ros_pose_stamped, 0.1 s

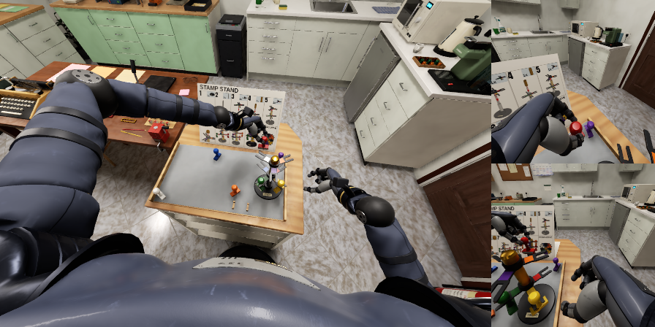R 412 -181 185, 18 57 -80, 96 -29 1, 26, tips 15 19 124, 15 76 126, 6 44 74, -10 40 66, -21 40 59. L 586 -4 198, -18 -59 -79, -96 28 1, 13, tips 15 -26 125, 15 -62 126, 7 -45 64, -10 -42 58, -21 -41 53. Base. Head 8 57. Camera 120 8 714, 54 8 -84, 14 -99 0
right_pose: {position: {x: 0.4119, y: -0.1810, z: 0.1847}, orientation: {x: -0.760, y: -0.569, z: -0.257, w: 0.183}}
right_gripper: {position: 0.0262}
right_thumb: {thumb_x: 0.0151, thumb_y: 0.0186, thumb_z: 0.1243}
right_index: {index_x: 0.0151, index_y: 0.0757, index_z: 0.1258}
right_middle: {middle_x: 0.0065, middle_y: 0.0438, middle_z: 0.0742}
right_ring: {ring_x: -0.0100, ring_y: 0.0401, ring_z: 0.0659}
right_little: {little_x: -0.0211, little_y: 0.0395, little_z: 0.0591}
left_pose: {position: {x: 0.5860, y: -0.0040, z: 0.1985}, orientation: {x: 0.568, y: -0.755, z: 0.194, w: 0.263}}
left_gripper: {position: 0.0125}
left_thumb: {thumb_x: 0.0152, thumb_y: -0.0261, thumb_z: 0.1246}
left_index: {index_x: 0.0152, index_y: -0.0621, index_z: 0.1261}
left_middle: {middle_x: 0.0068, middle_y: -0.0451, middle_z: 0.0643}
left_ring: {ring_x: -0.0098, ring_y: -0.0415, ring_z: 0.0580}
left_little: {little_x: -0.0213, little_y: -0.0410, little_z: 0.0526}
base: {forward: 0.0000, left: 0.0000, turn_left: 0.000}
head: {pan: 0.139, tilt: 0.999}

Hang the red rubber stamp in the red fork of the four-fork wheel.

right_pose: {position: {x: 0.4109, y: -0.1796, z: 0.1847}, orientation: {x: -0.760, y: -0.569, z: -0.256, w: 0.182}}
right_thumb: {thumb_x: 0.0153, thumb_y: 0.0178, thumb_z: 0.1243}
right_middle: {middle_x: 0.0065, middle_y: 0.0439, middle_z: 0.0739}
right_little: {little_x: -0.0217, little_y: 0.0396, little_z: 0.0585}
left_pose: {position: {x: 0.5864, y: -0.0159, z: 0.1983}, orientation: {x: 0.552, y: -0.767, z: 0.188, w: 0.268}}
left_gripper: {position: 0.0000}
left_thumb: {thumb_x: 0.0161, thumb_y: -0.0363, thumb_z: 0.1220}
left_index: {index_x: 0.0167, index_y: -0.0524, index_z: 0.1230}
left_middle: {middle_x: 0.0068, middle_y: -0.0451, middle_z: 0.0641}
left_ring: {ring_x: -0.0100, ring_y: -0.0411, ring_z: 0.0586}
left_little: {little_x: -0.0209, little_y: -0.0410, little_z: 0.0525}
base: {forward: 0.0000, left: 0.0000, turn_left: 0.001}
